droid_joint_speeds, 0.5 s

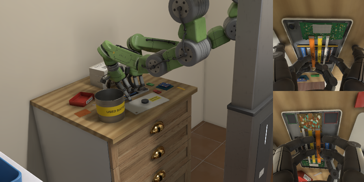R joints -35 5 46 49 37 -111 -101, 491 100 910, 11 10 -99, -99 14 -9, 16, tips 19 -16 130, 18 16 131, -18 16 131, -18 -16 131. L joints 3 -7 57 47 58 -123 -146, 515 152 909, -1 -27 -96, 99 -14 2, 126, tips 19 90 138, 18 -90 139, -18 -26 143, -18 39 144. Torso joints 805. Base. Camera -632 1230 1628, 63 -65 -41, -74 -67 -6

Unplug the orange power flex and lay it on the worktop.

[-0.01, -0.02, 0.02, 0.02, 0.00, -0.01, 0.01, 0.87, 0.000, 0.000, 0.000, 0.000, 0.000, 0.000, 0.000, 0.000, 0.000, 0.000, 0.000, 0.000, 0.00, -0.02, 0.01, 0.01, 0.00, -0.01, 0.00, 0.00, 0.000, 0.000, 0.000, 0.000, 0.000, 0.000, 0.000, -0.078, 0.003, 0.000, 0.000, 0.000, 0.000, 0.000, 0.000, 0.000]
